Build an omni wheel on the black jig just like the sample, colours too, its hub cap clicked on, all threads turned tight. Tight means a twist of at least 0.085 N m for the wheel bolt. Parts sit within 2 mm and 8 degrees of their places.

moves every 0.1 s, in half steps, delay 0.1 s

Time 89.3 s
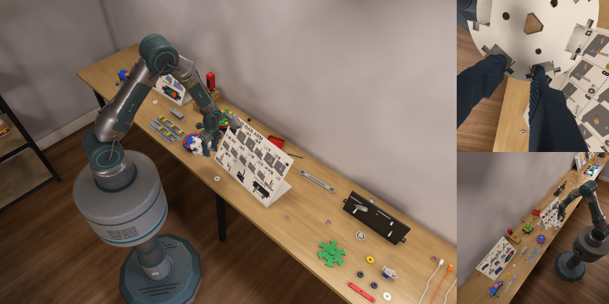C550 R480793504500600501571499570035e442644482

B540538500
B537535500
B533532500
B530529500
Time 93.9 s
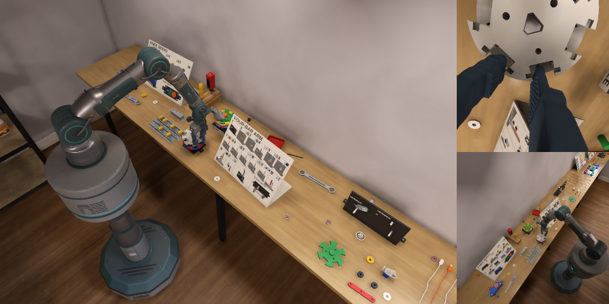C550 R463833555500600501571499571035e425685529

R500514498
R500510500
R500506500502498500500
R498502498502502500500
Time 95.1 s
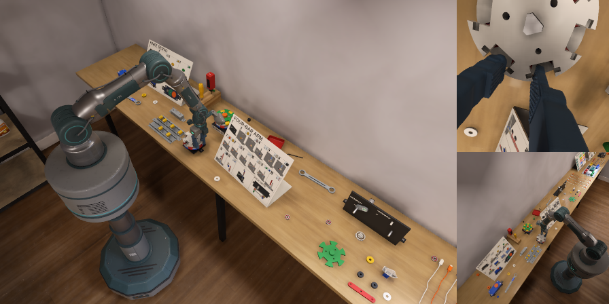C550 R463839555500600501571499570035e426690529

hold
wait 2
R498500498500500500510
R498500498500500500503
R498484498
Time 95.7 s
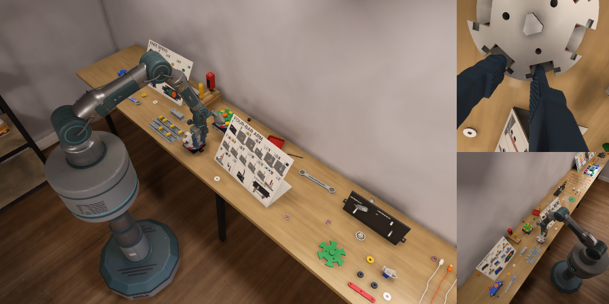C550 R463839555499600501571500571035e426690529

R498454498
R492434503502484498500
R480438511502456498500
R469460519502436498492
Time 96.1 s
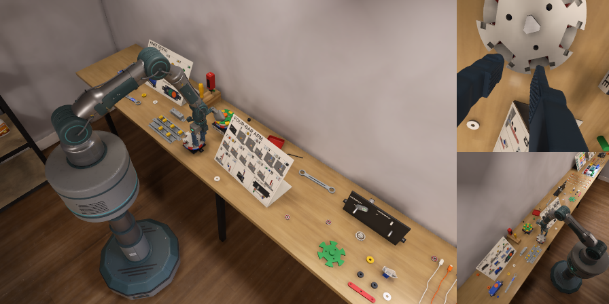C550 R463832556500600501568499573038e424684529

R465478524504428497500
R465492522504426499500
R467496520504426499500
R467496522504426499500
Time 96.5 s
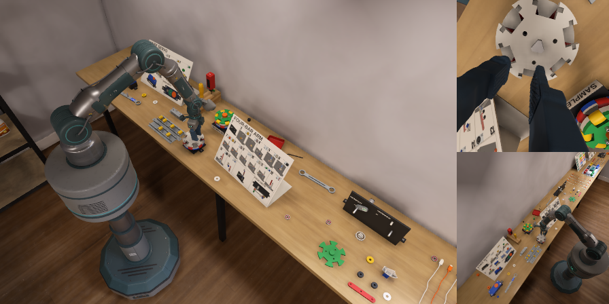C550 R456827560501600503526497596030e420678531

R467494522504426501500
R465494522504428501500
R465494522504428501500
R465496522504426501500
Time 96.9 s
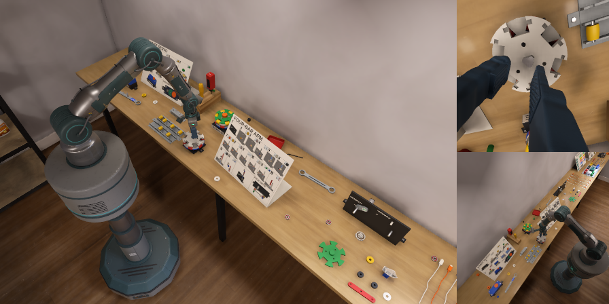C550 R450826565498600506475494597030e417677533

R465496522503426504500
R465496522503426504500
R465494522503426504500
R467494520503426504500
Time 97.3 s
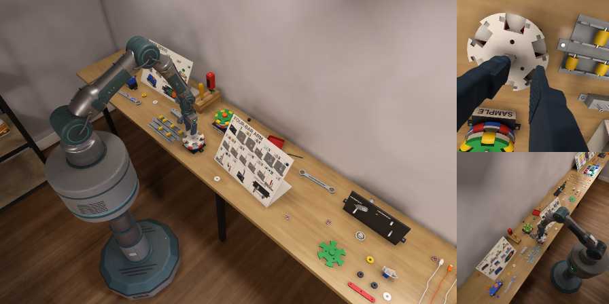C550 R443826570493600506430491571030e414677537

R465494520503428504500
R465496520503428504500
R465496520501426504500
R467496520501426504500
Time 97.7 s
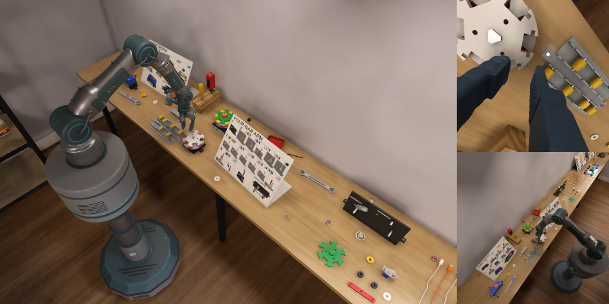C550 R436825575489599503404488526030e411677540

R467494520501428504500
R466496518499428504500
R467498520499428504500
R467512520499428504500
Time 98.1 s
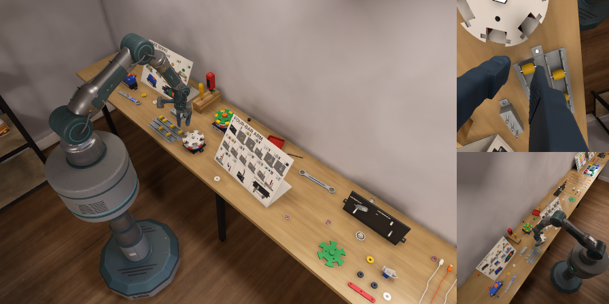C550 R430825579486599496404486475030e407679545

R468534517499430504500
R476554512498444502500
R485566507498468500500
R492560501500488500500
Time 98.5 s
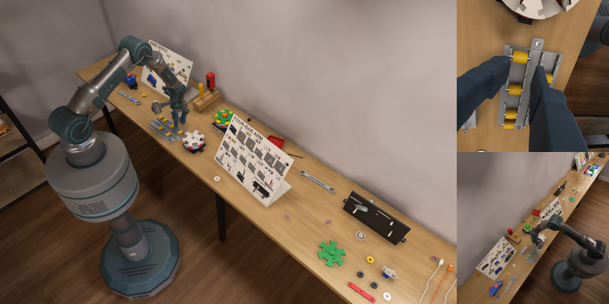C550 R424831583487598489427483434030e403686551

R496546499
R500524498
R500508498
hold
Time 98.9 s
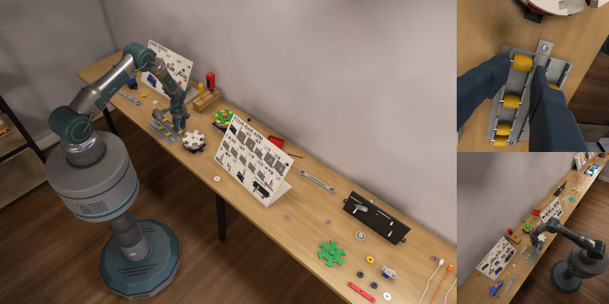C550 R423842583487598488431482430030e404695554

hold
R497508496
R497520496
R497524496
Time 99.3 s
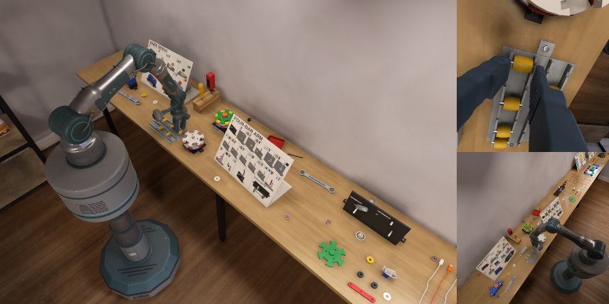C550 R423843583487598488431482430030e404695554

R500516498
hold
R498500498
hold
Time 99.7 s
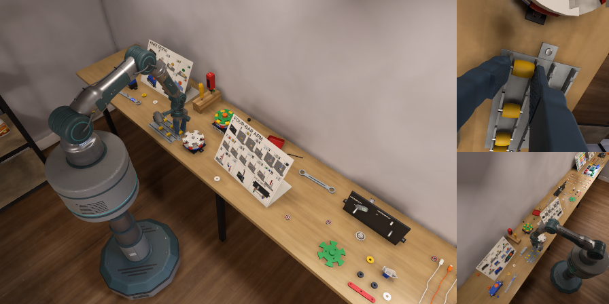C550 R423846583488598488431483430030e404699555

R498500498500500500470
hold
hold
hold
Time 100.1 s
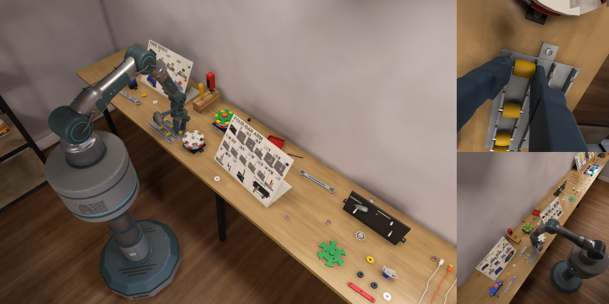C550 R423846583488599488430483430025e404699555

hold
hold
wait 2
R497466496
R499434492500498500500
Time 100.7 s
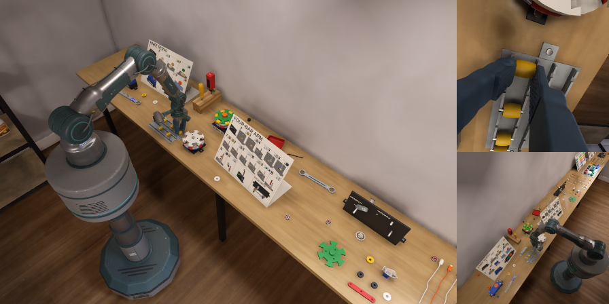C550 R423846583488599488431483430023e404699555

R510406476500486500500
R523404454498470500500
R539418431498450500500
R547444415498440500500
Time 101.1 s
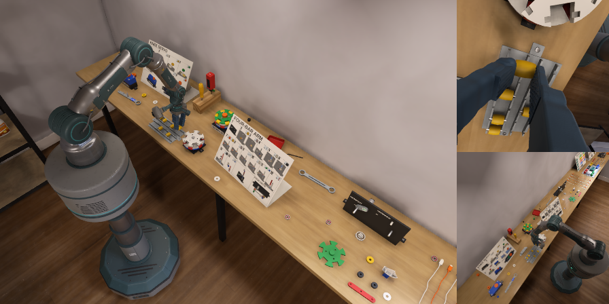C550 R425831579489599487438483423023e404684550

R542480420498444498500
R533508438498456498500
R517526465498474498500
R506530485
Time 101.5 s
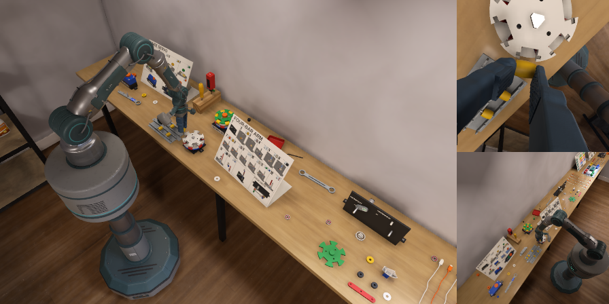C550 R434825565494599484470483406023e408677543

R501518496
hold
hold
hold
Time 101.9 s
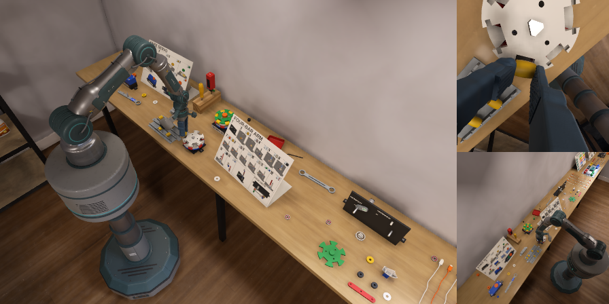C550 R435830563496599483474483405023e409680543

R498502498500502500500
R496506499
R495510497
R497512496
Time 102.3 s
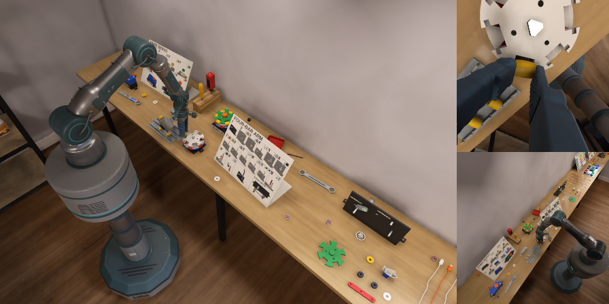C550 R435831563495598483474483405023e410681544

R499514496
R497512496
R497506496
hold
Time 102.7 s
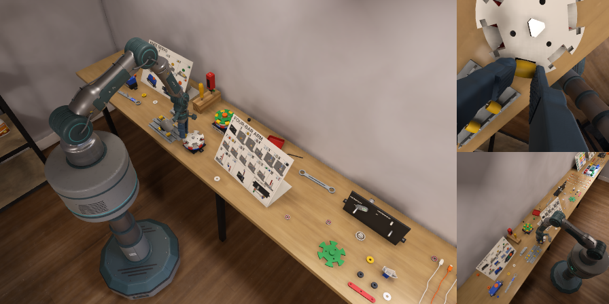C550 R435834563495598483473483405023e410683544

hold
hold
R498498498500500500510
R498498498500500500504
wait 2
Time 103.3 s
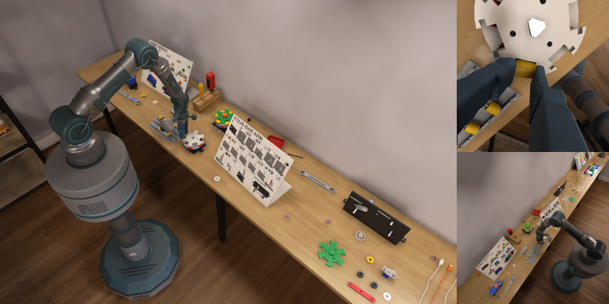C550 R435834563495598483474483405026e410684544

R499486496
R499464496
R481460507500510500503
R448476527500528500500
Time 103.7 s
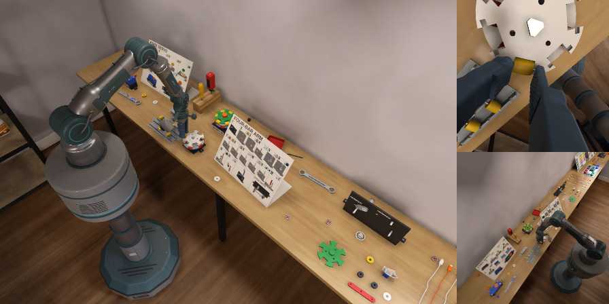C550 R435831562495598483474483405027e410681544

R420500541500540500500
R410514547500544500500
R414520544500544502500
R418524542502544502500
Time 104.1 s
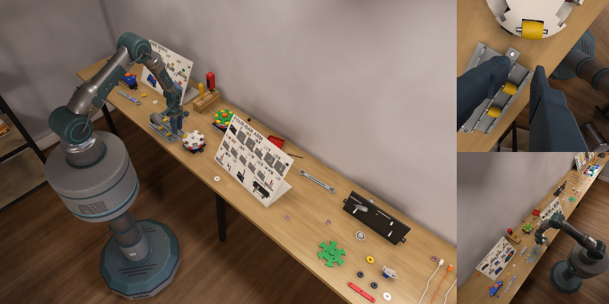C550 R421830570492598484452483414030e402679549

R432530533502536502500
R453540522502524502500
R478542512502512502500
R490534502
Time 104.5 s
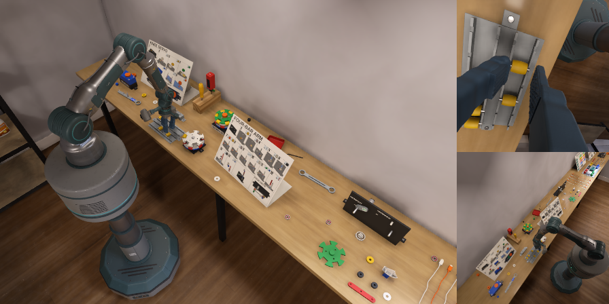C550 R408837577489598487432483429030e397684555

R498520498
hold
R498500498500500500500
hold
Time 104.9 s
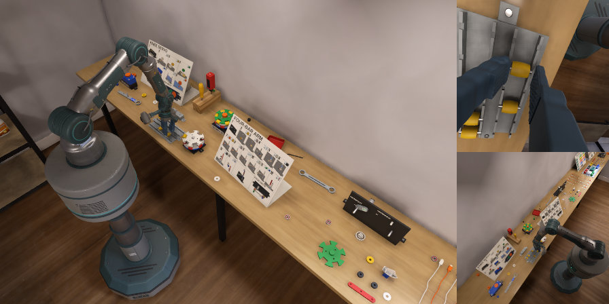C550 R407842578488598488431483430030e397689557

hold
R500496498
hold
hold
R500496498
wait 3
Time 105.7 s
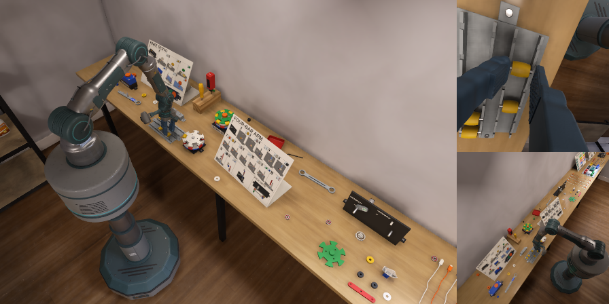C550 R407842578488598488431482430030e397689557

R498510498
R496520499500502500500
R496522499
R498516500
hold
